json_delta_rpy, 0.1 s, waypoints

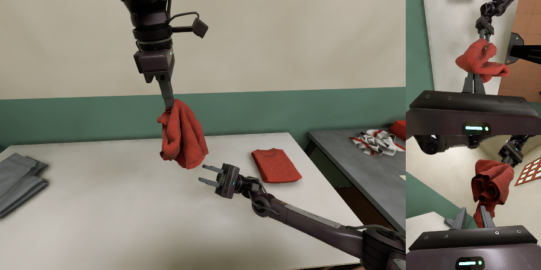R 457 14 233, -11 85 52, 76 -26 60, 32. L 484 104 482, 7 -5 -100, -99 -11 -7, 3. Base. Head 3 39. Camera 141 4 658, 77 4 -63, 5 -100 0

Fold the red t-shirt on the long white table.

{"right": {"position": {"x": 0.2, "y": 11.6, "z": -1.0}, "rotation": {"roll": 9.9, "pitch": -11.0, "yaw": -3.8}, "grip": 0.27}, "left": {"position": {"x": -0.1, "y": 0.0, "z": 0.0}, "rotation": {"roll": -0.1, "pitch": -0.1, "yaw": 0.0}, "grip": 0.00}, "base": {"forward": 0.1, "left": 0.3, "turn_left": 0.0}, "head": {"pan": -0.1, "tilt": 0.1}}
